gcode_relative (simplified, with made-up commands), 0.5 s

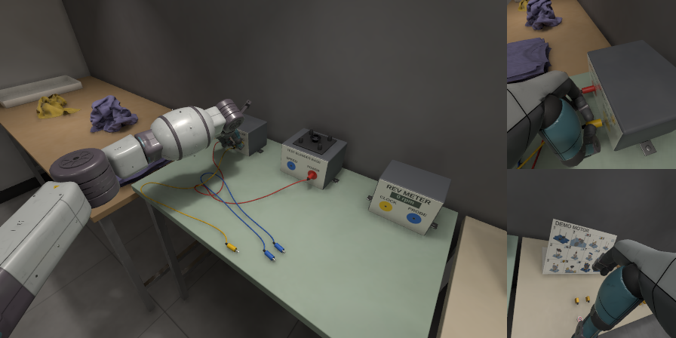R 714 -366 1270, 0 0 -100, 82 -57 0, 119, tips 21 -14 152, 30 130 154, 6 130 155. L 1002 566 906, 41 -15 -90, 1 -99 17, 0, tips 24 -42 133, 27 -69 136, 9 -55 81. Base. Camera 340 -84 1485, 61 51 -60, 63 -77 -1

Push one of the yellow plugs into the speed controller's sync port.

T2 G91 G1 X6.6 Y-2.1 Z-0.4
T2 M100 (thumb) 0.8 -9.5 -5.1
T2 M100 (index) 1.6 8.9 -5.8
T2 M100 (middle) 0.0 -1.2 -2.1
